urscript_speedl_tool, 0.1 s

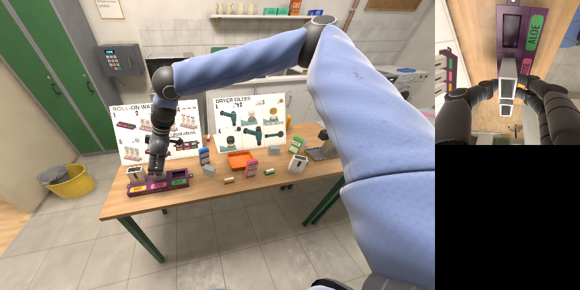R -261 459 421, -33 94 -7, 21 0 -98, 27, tips 0 -25 176, 15 24 178, -15 24 178. Base. Head -8 39. Camera 559, 0 63 78, 100 0 0

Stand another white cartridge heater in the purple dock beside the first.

speedl(in_tool([0.002, 0.000, 0.006, 0.00, 0.00, 0.00]), a=5)
rq_move(235)
set_thumb([0.000, 0.000, 0.000])
set_index([0.000, 0.000, 0.000])
set_middle([0.000, 0.000, 0.000])
set_base([0.000, 0.000, 0.00])
set_head([0.00, 0.00])
